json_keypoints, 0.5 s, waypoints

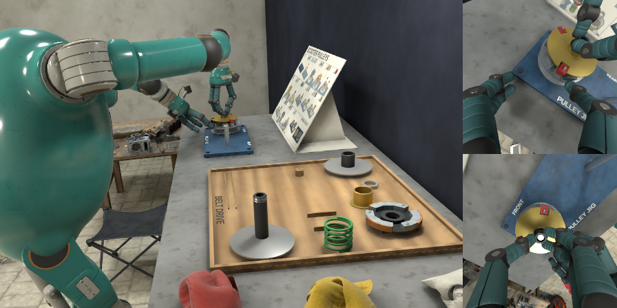R 582 -7 91, 0 -1 -100, -100 -5 0, 8, tips 0 -14 145, 12 14 147, -12 10 145. L 529 47 38, 64 -28 -71, -15 -96 24, 80, tips 0 49 145, 12 -48 147, -12 -48 147. Base. Camera -317 -1100 441, 60 72 -34, 75 -66 -7
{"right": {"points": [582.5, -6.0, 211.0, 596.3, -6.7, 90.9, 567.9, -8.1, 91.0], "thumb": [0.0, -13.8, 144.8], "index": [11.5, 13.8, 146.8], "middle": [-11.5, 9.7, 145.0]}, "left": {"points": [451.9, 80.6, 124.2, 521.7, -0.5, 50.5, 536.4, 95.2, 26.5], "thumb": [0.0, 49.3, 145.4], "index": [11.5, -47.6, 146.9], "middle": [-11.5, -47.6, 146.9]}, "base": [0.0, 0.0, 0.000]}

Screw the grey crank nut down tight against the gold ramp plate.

{"right": {"points": [582.1, -5.0, 211.0, 592.0, -5.5, 91.0, 572.0, -5.2, 91.0], "thumb": [0.0, 2.2, 136.8], "index": [11.5, -1.0, 141.0], "middle": [-11.5, -0.1, 141.1]}, "left": {"points": [454.7, 79.4, 122.8, 525.7, 0.9, 48.1, 538.7, 94.7, 25.4], "thumb": [0.0, 46.9, 146.4], "index": [11.5, -47.8, 146.9], "middle": [-11.5, -47.8, 146.9]}, "base": [0.0, -0.2, 0.000]}
